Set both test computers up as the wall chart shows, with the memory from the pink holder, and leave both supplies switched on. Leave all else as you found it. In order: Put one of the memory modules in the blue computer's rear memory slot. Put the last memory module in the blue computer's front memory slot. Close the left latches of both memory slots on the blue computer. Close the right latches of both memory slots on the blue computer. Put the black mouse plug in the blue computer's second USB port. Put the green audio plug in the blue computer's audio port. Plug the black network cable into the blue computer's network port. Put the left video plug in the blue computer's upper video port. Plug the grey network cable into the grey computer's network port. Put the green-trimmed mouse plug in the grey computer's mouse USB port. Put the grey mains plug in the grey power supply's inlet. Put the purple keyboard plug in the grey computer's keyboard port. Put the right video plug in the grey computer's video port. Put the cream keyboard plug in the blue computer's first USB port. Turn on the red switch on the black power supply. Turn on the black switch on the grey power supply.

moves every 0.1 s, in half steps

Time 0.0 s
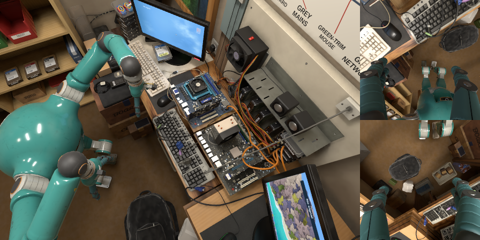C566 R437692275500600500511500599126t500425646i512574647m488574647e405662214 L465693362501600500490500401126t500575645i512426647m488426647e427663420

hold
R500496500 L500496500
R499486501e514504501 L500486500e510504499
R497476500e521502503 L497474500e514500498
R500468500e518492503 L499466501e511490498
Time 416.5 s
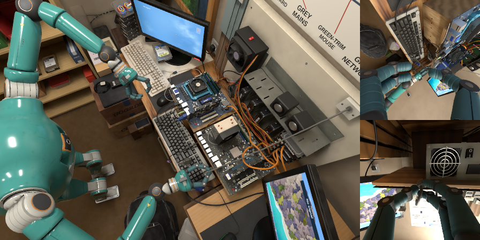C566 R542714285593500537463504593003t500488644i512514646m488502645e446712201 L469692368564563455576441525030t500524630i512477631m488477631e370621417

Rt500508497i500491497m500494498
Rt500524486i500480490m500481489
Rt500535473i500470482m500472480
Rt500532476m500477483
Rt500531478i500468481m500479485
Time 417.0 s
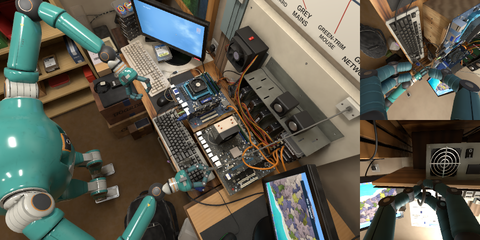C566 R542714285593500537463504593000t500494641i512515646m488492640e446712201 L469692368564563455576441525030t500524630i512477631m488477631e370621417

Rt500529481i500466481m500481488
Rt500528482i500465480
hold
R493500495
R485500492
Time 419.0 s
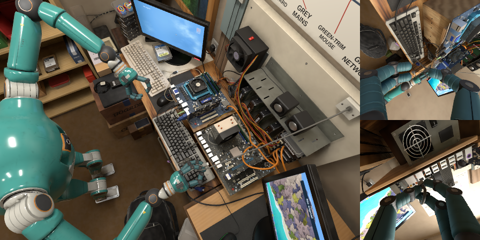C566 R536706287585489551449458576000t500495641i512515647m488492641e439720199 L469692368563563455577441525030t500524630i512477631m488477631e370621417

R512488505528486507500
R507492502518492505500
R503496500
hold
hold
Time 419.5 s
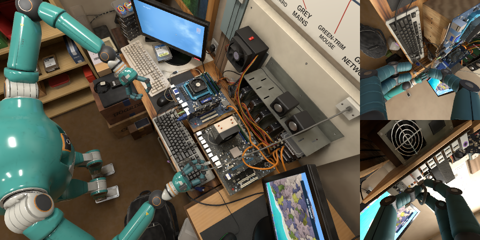C566 R537704287583485554447448568000t500495641i512516647m488491641e438724202 L469692368564563455576441525030t500524630i512477631m488477631e370621417

R503502503501492501500
R508504503502484506500
R510504502501482507500
R510506502499482508500
hold
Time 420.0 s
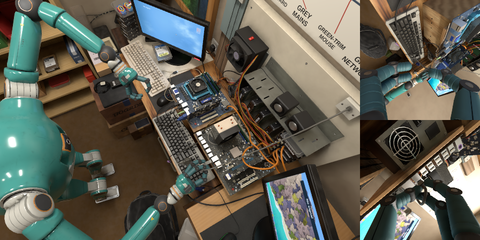C566 R539706288576489564442445560000t500495641i512516647m488491641e441719200 L469692368564563455576441525030t500524630i512477631m488477631e370621417

R501500501501496501500
Rt500529478i500465480m500482487
hold
R500500500499500501500
R503498500494496502500
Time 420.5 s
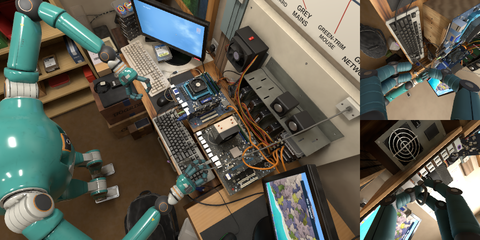C566 R539706289575490565441444559000t500496641i512516647m488491640e441718200 L469692368564563455577441525030t500524630i512477631m488477631e370621417

R507496499490494504500
R510498499493496504500
R511500504497498503500
R510502505
R510500505
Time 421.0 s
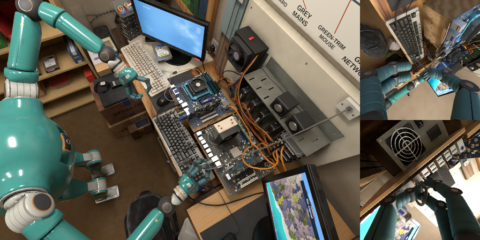C566 R542705289573494568441446559000t500496641i512516647m488490640e445711198 L469692368564563455576441525030t500524630i512477631m488477631e370621417

R510500505
R511498506
R500500500
hold
hold
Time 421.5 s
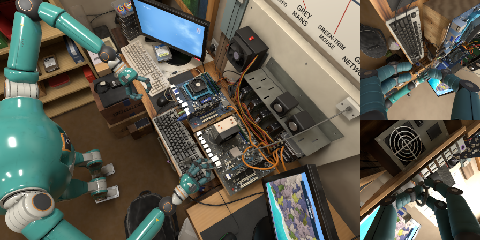C566 R542705290573494568441446559000t500496640i512517647m488490640e445710199 L469692368564563455576441525030t500524630i512477631m488477631e370621417

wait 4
R499502499
R496500498
hold
hold
hold
R500500500
hold
hold
hold
R500500500
hold
hold
hold
Rt500527481i500465481m500485489
Rt500515490i500476488m500498496
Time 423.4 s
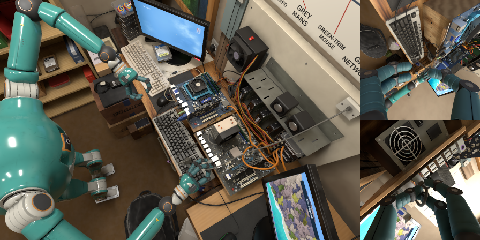C566 R542705290573494568441446559000t500496640i512516647m488490640e445710199 L469692368564563455576441525030t500524630i512477631m488477631e370621417

Rt500493502i500496497m500521505
Rt500477505i500509499m500530506
Rt500475505i500511499
Rt500479504i500511500m500528506
Rt500492501i500505500m500516502
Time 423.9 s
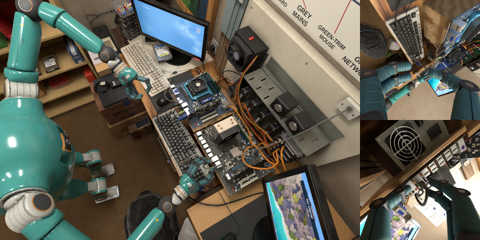C566 R542705290573494568441446559035t500472645i512527646m488521646e445710199 L469692368564563455576441525030t500524630i512477631m488477631e370621417

Rm500508501
Ri500499500
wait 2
R496500498t500496500i500504500m500505500
R490500495
R486500491
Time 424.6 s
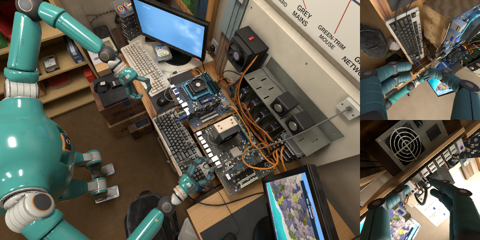C566 R541705289573494568441446559044t500469645i512530646m488530647e445710198 L469692368564563455577441525030t500524630i512477631m488477631e370621417

R482500486
R474502480
R469504474
R466506471507500505500
R468510472512500511500
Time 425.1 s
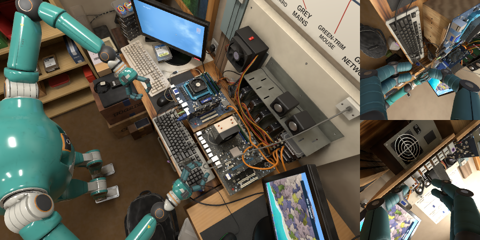C566 R534706283573494568442444558046t500468645i512531646m488531647e438712191 L469692368564563455576441525030t500524630i512477631m488477631e370621417

R473516481520502520500
R479520489528502529500
R485524498536502535500
R487526503543502539500
R487528503543504542500
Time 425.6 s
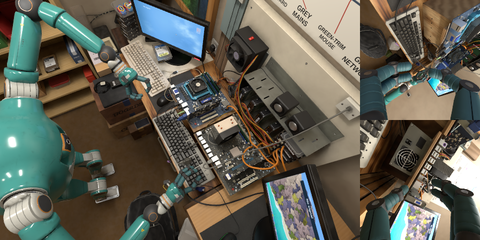C566 R528712281576496565463415538046t500468645i512531646m488531647e431719190 L469692368564563455577441525030t500524630i512477631m488477631e370621417

R487528503541504541500
R487530503541504541500
R487532503543504542500
R484530503543504542500
R484530503543504542500
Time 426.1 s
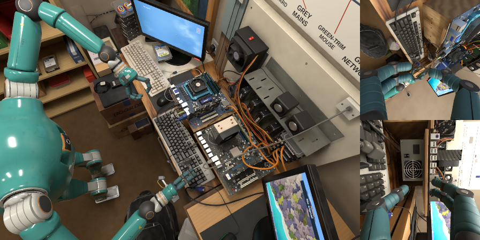C566 R524720281579501561502400499046t500468645i512531646m488531647e425728194 L469692368564563455577441525030t500524630i512477631m488477631e370621417

R483530505541504541500
R483532505541504541500
R483530505541506541500
R480530504543506542500e470532521
R478530506543506542500e470530521
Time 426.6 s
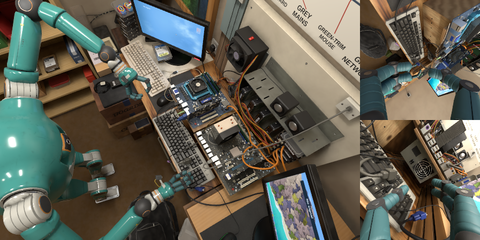C566 R519729283581508559538417459046t500468645i512531646m488531647e417738200 L469692368563563455577441525030t500524630i512477631m488477631e370621417

R478530506541506541500e470530524
R477530507541506541500e467532526
R477530507541506541500e467530526
R477526507536506538500
R478522506532506533500
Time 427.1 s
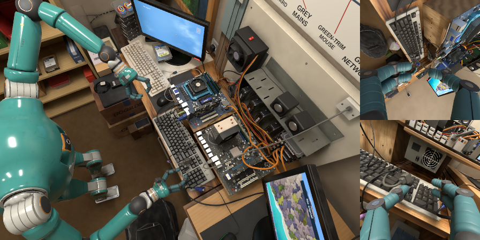C566 R513737285579516558559458431046t500468645i512531646m488531647e409746207 L469692368564563455577441525030t500524630i512477631m488477631e370621417

R484518503525504526500
R491512502519504518500
R494506502509502510500
hold
hold
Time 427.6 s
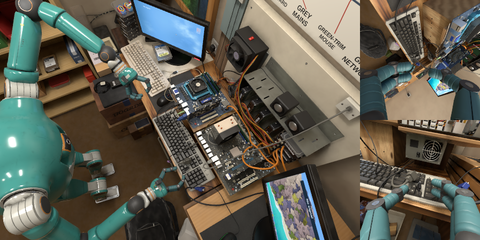C566 R510740285578520559562479425046t500468645i512531646m488531647e405749210 L469692368564563455576441525030t500524630i512477631m488477631e370621417

hold
R505500503497498500500t500508500i500492500m500491500
R512502508496494498500t500512500i500489500m500488500
R520506514492490499500t500512500i500488500m500488500
R526508517489486499500t500511500i500488500m500488500
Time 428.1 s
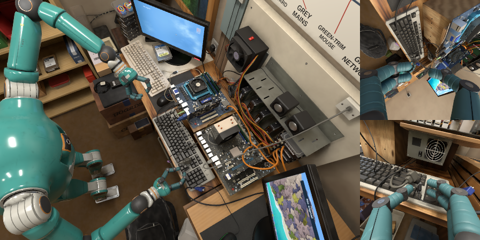C566 R513741288575522562566475429024t500479645i512520646m488520647e410746208 L469692368564563455576441525030t500524630i512477631m488477631e370621417

R526508517489486499500t500505498i500497499m500495498
R523510514489488499500t500518492i500487495m500485494
R515512511t500502499i500498499m500498499
R509514508497496500500t500513495i500489497m500489497
R507516505t500494504i500503503m500504503
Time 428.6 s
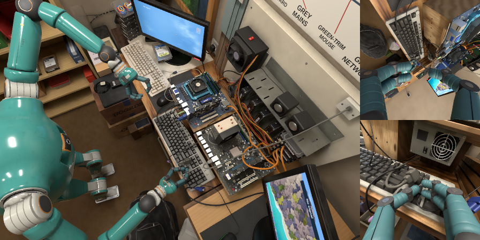C566 R518744291570526566571470436002t500491642i512511644m488510644e420740205 L469692368564563455576441525030t500524630i512477631m488477631e370621417

R504514502t500502500i500498500m500498500
R501514501t500511494i500491496m500490496
R501508501t500495503i500502502m500504502
R501506501t500491504i500505503
Rt500489505m500505502
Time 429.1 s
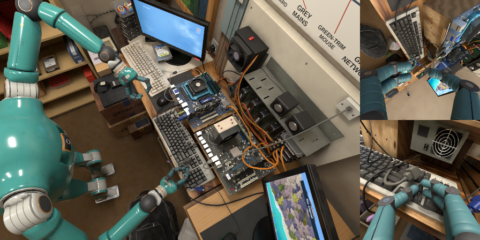C566 R518747291570526566571470437008t500487645i512511646m488513646e420740205 L469692368564563455576441525030t500524630i512477631m488477631e370621417

Rt500492503
Rm500503501
Rt500503501i500496500m500497501
R500502500t500506500i500495500m500495500
Rt500508499i500495500m500494499
Rt500508499i500495500m500493499
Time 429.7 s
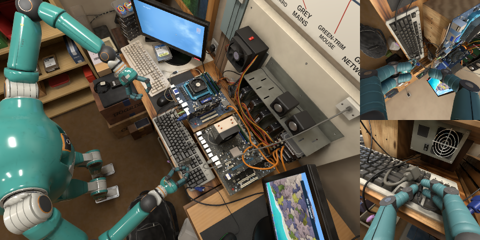C566 R518747291570526566571470437004t500489646i512509647m488511647e420740205 L469692368564563455576441525030t500524630i512477631m488477631e370621417

Rt500506499i500495500m500494499
Rt500515492i500489495m500487494
Rt500526483i500481489m500478488
Rt500520487i500487492m500481490
Rt500517491i500491495
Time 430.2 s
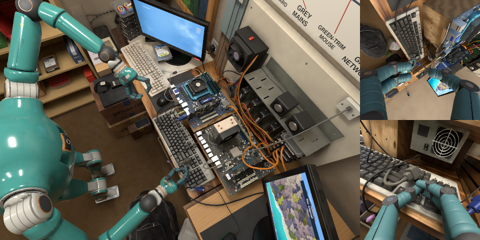C566 R519747291570526566571470437000t500495644i512500644m488510647e420740205 L469692368564563455576441525030t500524630i512477631m488477631e370621417

Rt500516492i500492496m500480491
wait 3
R500500500
hold
R500494500
R497488500
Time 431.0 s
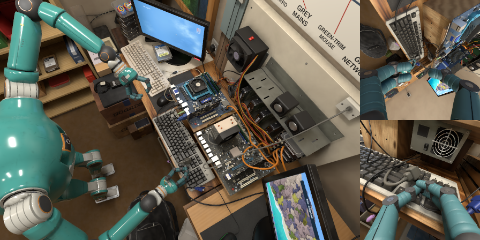C566 R518746291570526566571470437000t500495645i512500644m488510647e420740205 L469692368564563455576441525030t500524630i512477631m488477631e370621417

R497478500
R497472500
R499466499m500479490
R496468498
R497476500
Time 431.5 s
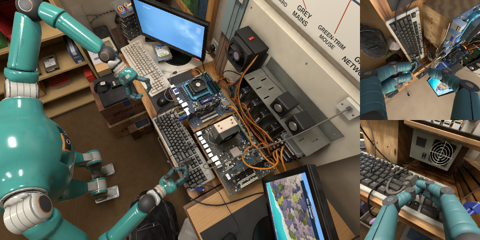C566 R518740291570526566571470437000t500494645i512500644m488510647e421739205 L469692368564563455576441525030t500524630i512477631m488477631e370621417

R499484499
hold
R500498500
hold
hold
R501502501493500495500
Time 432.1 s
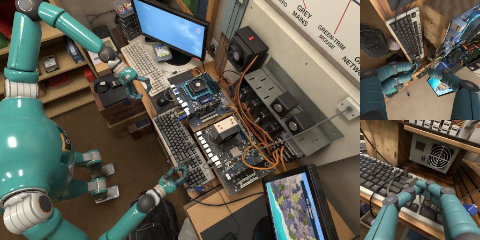C566 R518737291570526566571470437000t500494645i512500644m488510647e422739205 L469692368564563455576441525030t500524630i512477631m488477631e370621417

R505502503486500491500
R510502505478500484500
R512502505470500478500t500515492m500479489
R514502507462500472500
R517500507457500466500e518494508
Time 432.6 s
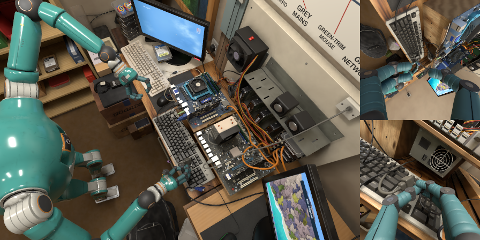C566 R520737292575529560564444447000t500494645i512500644m488510647e424739207 L469692368564563455576441525030t500524630i512477631m488477631e370621417

R517496507453500464500
R517494504454502466500
R515488502454502466500
R514484501454502466500
R513478502455504465500
